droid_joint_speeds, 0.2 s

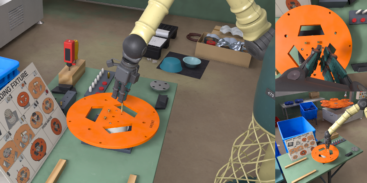R joints 145 14 12 106 -44 -43 95, 755 -258 171, 11 -18 -98, -87 -50 -1, 9. Torso joints 579. Base. Camera 1308 813 911, -44 -74 -51, -88 46 9

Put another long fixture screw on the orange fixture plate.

[-0.03, -0.01, 0.00, 0.00, -0.02, 0.03, 0.02, 1.00, -0.002, 0.000, 0.000, 0.00]
